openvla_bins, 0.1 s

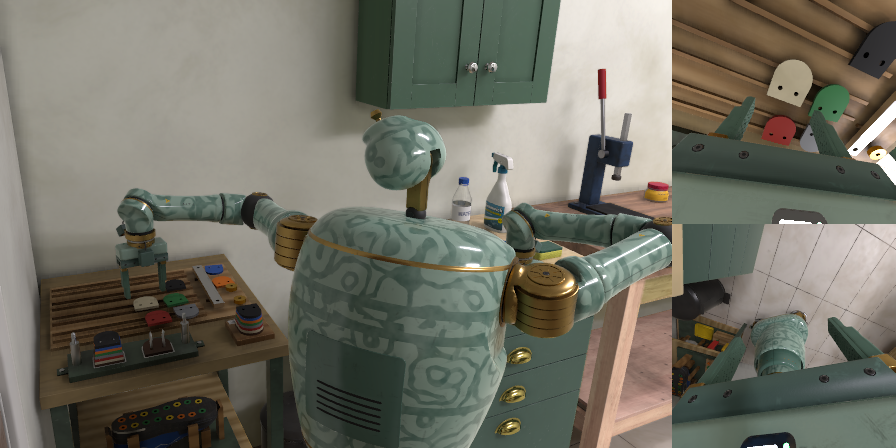R 413 195 1382, -2 94 33, 87 18 -46, 110. L -468 160 1438, -3 95 32, 83 -16 53, 74. Base. Camera 1564, 2 -94 -33

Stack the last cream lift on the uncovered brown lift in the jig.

128 128 128 128 128 128 255 127 127 131 128 133 130 173 128 128 128
